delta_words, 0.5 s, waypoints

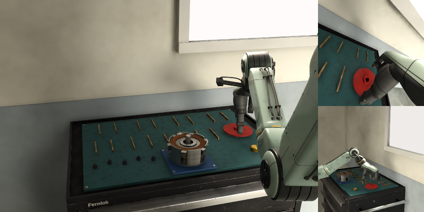R 272 434 949, 0 100 1, 18 -1 98, 70, tips 19 -4 149, 19 117 150, 8 52 89, -13 48 80. Base. Camera 476, 0 37 93, 100 0 0

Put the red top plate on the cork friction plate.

R down 25 tipaway 0 open 1t500500500i500501501m500500499r500499500 B500500500
